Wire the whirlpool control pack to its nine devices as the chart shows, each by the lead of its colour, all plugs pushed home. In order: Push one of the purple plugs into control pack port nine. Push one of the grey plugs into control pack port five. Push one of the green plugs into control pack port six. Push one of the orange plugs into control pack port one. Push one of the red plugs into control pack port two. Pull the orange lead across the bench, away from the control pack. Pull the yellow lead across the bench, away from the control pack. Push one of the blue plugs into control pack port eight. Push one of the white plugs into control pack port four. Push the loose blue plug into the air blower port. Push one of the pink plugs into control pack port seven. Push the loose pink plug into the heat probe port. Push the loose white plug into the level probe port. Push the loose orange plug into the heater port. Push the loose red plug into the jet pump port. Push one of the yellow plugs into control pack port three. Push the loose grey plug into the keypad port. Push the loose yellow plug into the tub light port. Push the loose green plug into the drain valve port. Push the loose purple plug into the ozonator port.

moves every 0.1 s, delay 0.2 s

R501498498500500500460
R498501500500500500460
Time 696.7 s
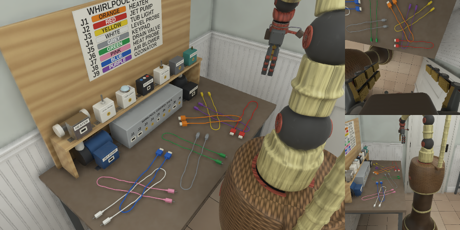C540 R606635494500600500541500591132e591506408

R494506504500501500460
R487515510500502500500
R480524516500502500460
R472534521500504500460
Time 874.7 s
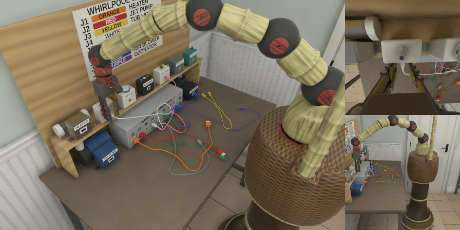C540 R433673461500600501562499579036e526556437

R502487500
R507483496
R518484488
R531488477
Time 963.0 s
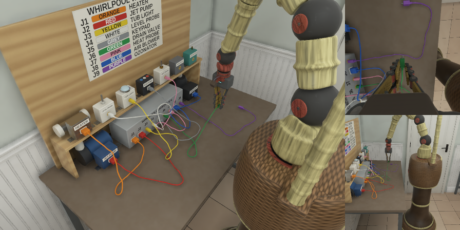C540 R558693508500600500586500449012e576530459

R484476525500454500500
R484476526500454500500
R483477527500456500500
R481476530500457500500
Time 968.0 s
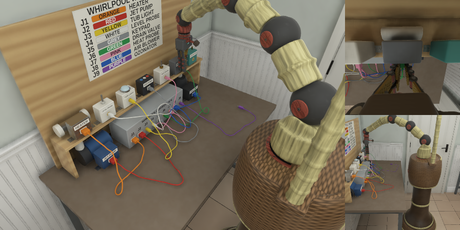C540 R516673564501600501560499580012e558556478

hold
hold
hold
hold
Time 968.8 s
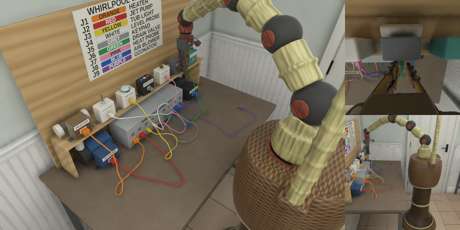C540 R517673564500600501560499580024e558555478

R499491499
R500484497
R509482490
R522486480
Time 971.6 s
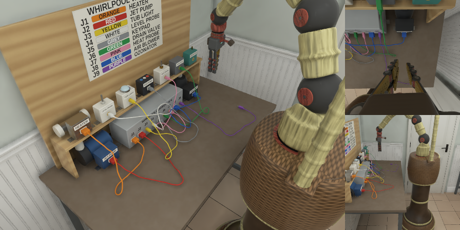C540 R556667550501600501560498580024e584529474

hold
hold
hold
hold
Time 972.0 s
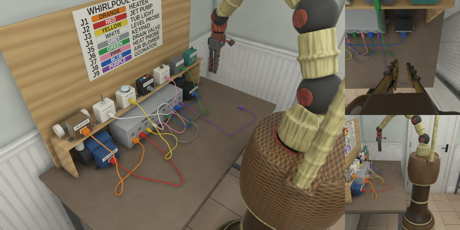C540 R557668552501600501560499580024e585530475

hold
R506503498
R513510498
R523519496
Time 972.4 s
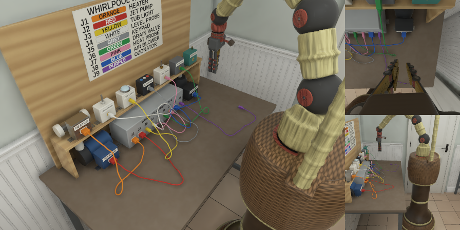C540 R558668551501600501560499580024e585530475

R531526495500501500500
R539534493
R545539492500501500500
R548542491
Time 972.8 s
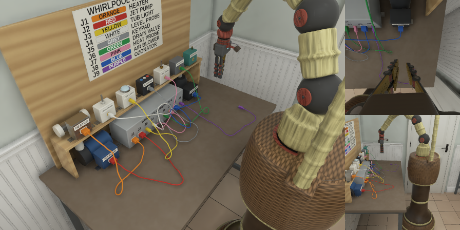C540 R569679550501600500561499579024e589533479

R549543492500501500500
R548544491
R547542492501501500500
R542539493501501500500
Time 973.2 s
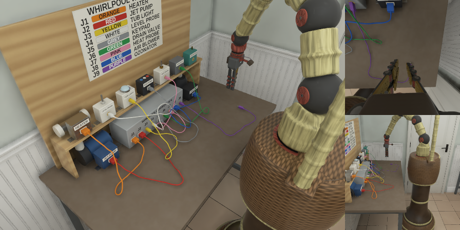C540 R589697547500600500562500579024e599542486

R535536494
R525532495
R516527495
R508520498
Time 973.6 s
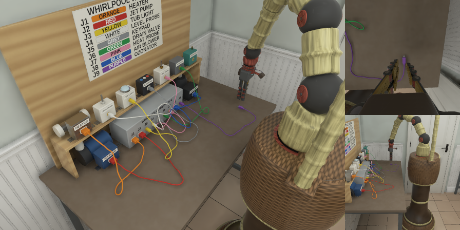C540 R604713544499600500562501578024e607552493

R503513499
R500506499
hold
hold
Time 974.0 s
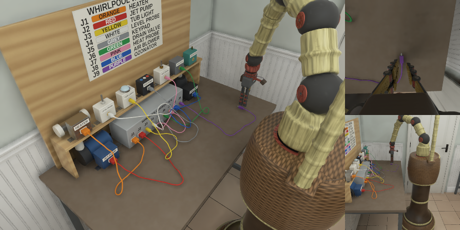C540 R606720544500600500562500578024e608557495

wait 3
R501498499
hold
hold
R500498499
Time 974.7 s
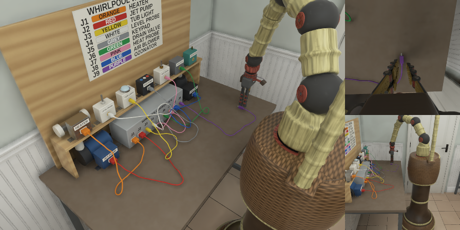C540 R606720544500600500562500578024e608557495

hold
R500499499
R499504498500501500500
R499509498
R499513498
R499513499
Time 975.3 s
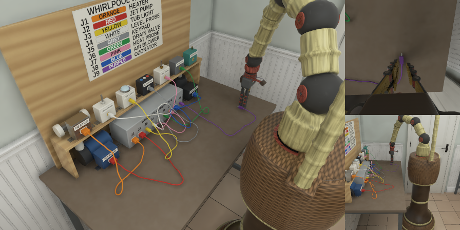C540 R606722544500600500563500578024e608558496

R500512498
R500509499
R500506498
R500503499
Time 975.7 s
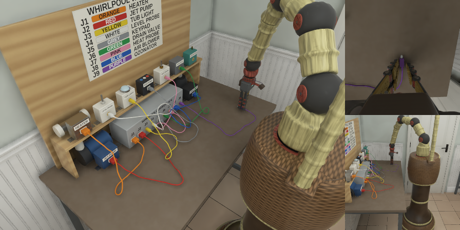C540 R605728544500600500563500578024e607563498

R500501499
hold
hold
R500500498500500500490
R500500498500500500490
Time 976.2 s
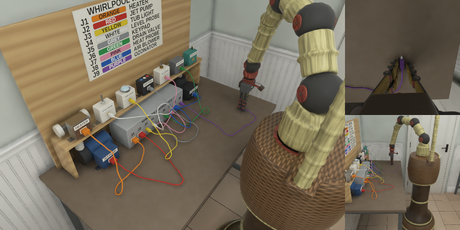C540 R605729544500600500563500578024e607564499

R500500498500500500490
R500499498
R500492499
R499481499500500500478
R497465502
R493454504
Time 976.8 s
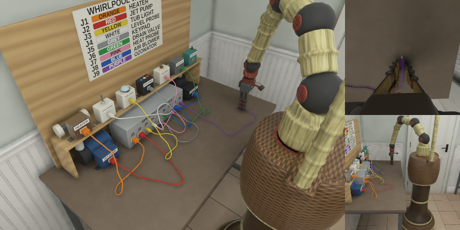C540 R605726544500600500563500578014e607562498

R482447513
R470446522
R462448529
R460451530
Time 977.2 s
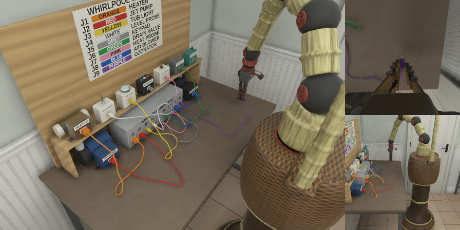C540 R598707550500600501563499578013e603549491

R459451531
R459450530
R458451530
R456455529
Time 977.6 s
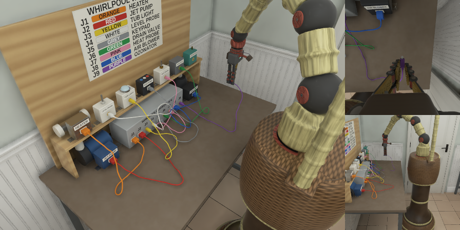C540 R580685564500600500563500578013e595543489

R451463529
R448473528
R447486525
R450496521
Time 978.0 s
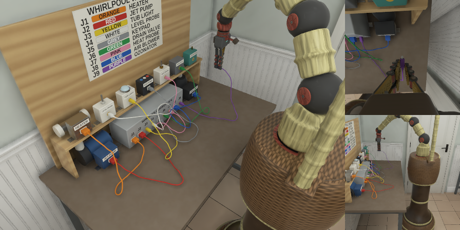C540 R562672576501600500563500578013e586545490

R459502518
R469503516
R480503512
R488502508
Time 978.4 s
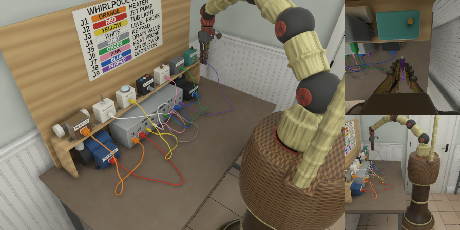C540 R544673586501600499563500578013e577556495

R493501504
R495499502
R496498500
R497497500
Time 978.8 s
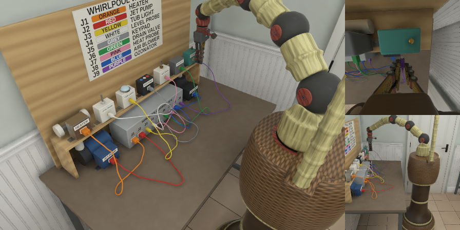C540 R541674588500600500563500578013e575561497

hold
hold
hold
hold
R501498498
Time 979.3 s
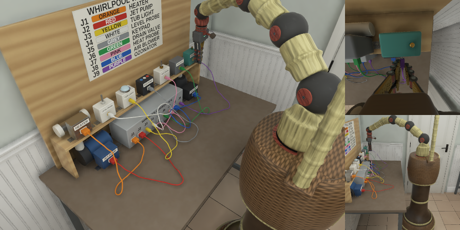C540 R540673588500600500563500578013e575562497

hold
R501498498
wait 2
R499496498500497500500
R497495499501494499500
R496495500
R496497500
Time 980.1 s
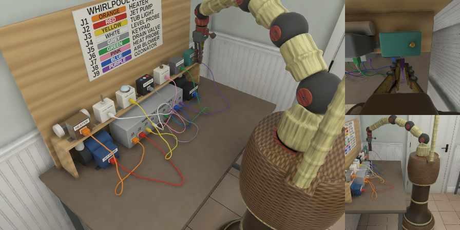C540 R539673589501600500559499581013e575561497

R497498501500500500500
R498498501
R497497501
R496497501
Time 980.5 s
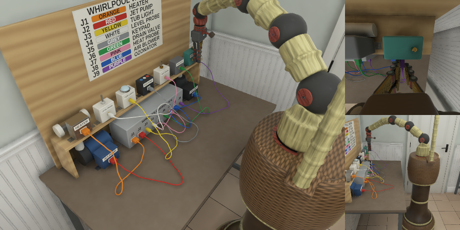C540 R538673590501600500559499581013e574563497

R494497502
R493498503
R492498504
R492498504
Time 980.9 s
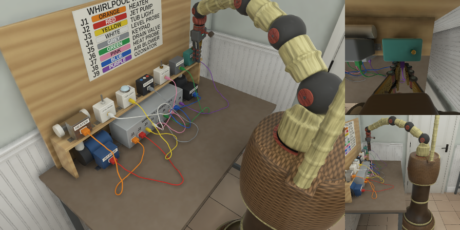C540 R537672590502600499559499581013e573566498

R492498504
hold
R498498499
R500498498
